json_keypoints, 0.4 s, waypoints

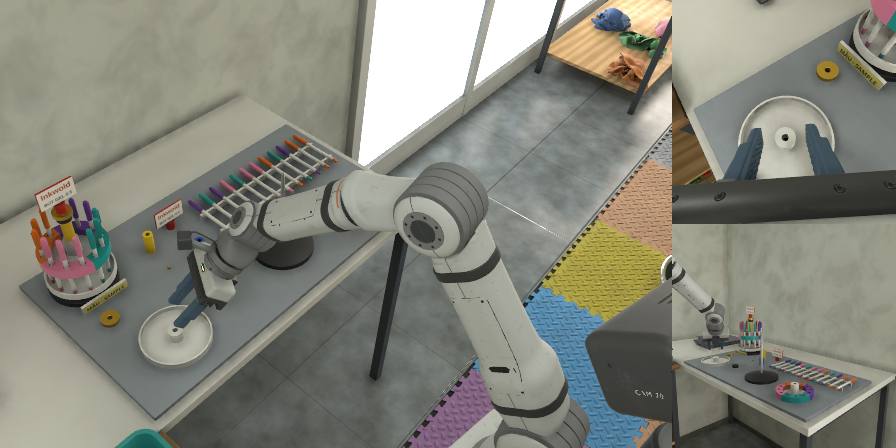R 626 285 92, 22 61 -76, 94 -35 0, 44. Base. Camera -59 576 1033, 51 -49 -70, -64 -76 6
{"arm": {"points": [599.7, 212.5, 184.0, 596.7, 296.2, 92.4, 656.3, 274.2, 92.4]}, "base": [0.0, 0.0, 0.000]}

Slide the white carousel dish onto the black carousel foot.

{"arm": {"points": [604.9, 223.0, 153.4, 600.7, 306.8, 62.0, 660.6, 285.8, 61.9]}}
